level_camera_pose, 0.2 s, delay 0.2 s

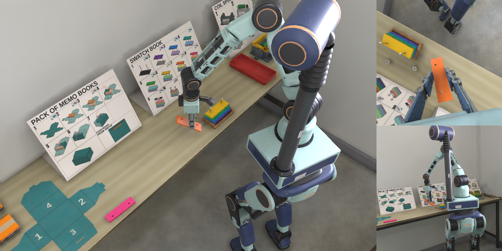R 7 1162 1026, 1 99 14, 0 14 -99, 37. Base. Camera 1292, -1 76 65, 100 1 0
R502791507501599514500514401037 B500500500

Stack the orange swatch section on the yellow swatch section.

R516791517522593530551515415026
